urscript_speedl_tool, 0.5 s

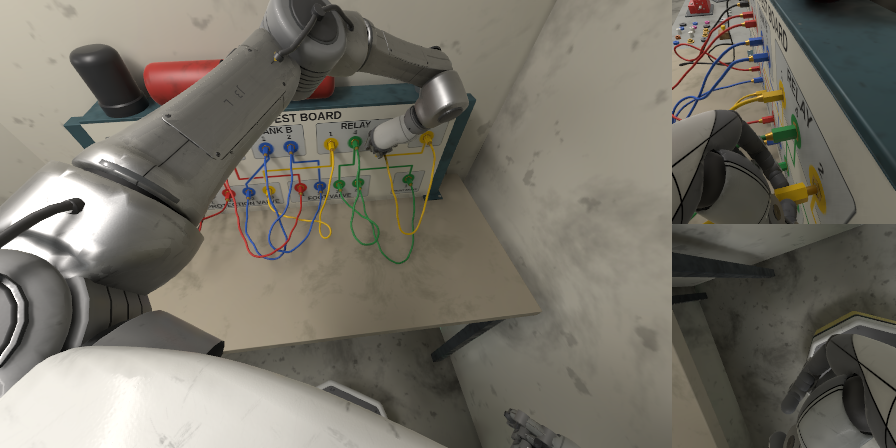R 319 596 22, -64 24 73, 25 96 -9, 9, tips 17 33 122, 18 69 124, 7 47 80, -11 44 71. L 130 445 630, 8 85 52, 97 -20 17, 0, tips 18 -40 121, 19 -64 123, 7 -48 67, -11 -47 60. Base. Head 22 52. Camera 697, 0 78 62, 100 0 0

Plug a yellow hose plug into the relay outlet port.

speedl(in_tool([0.000, 0.000, 0.000, 0.00, 0.00, 0.00]), a=5) # right
rq_move(232) # right
set_thumb([0.000, 0.000, 0.000]) # right
set_index([0.000, 0.000, 0.000]) # right
set_middle([0.000, 0.000, 0.000]) # right
set_ring([0.000, 0.000, 0.000]) # right
speedl(in_tool([0.028, 0.001, 0.017, 0.00, 0.00, 0.00]), a=5) # left
rq_move(255) # left
set_thumb([0.002, -0.018, -0.014]) # left
set_index([0.006, 0.016, -0.015]) # left
set_middle([0.000, 0.000, 0.000]) # left
set_ring([0.000, 0.000, 0.000]) # left
set_base([0.000, 0.000, 0.000])
set_head([0.00, 0.00])
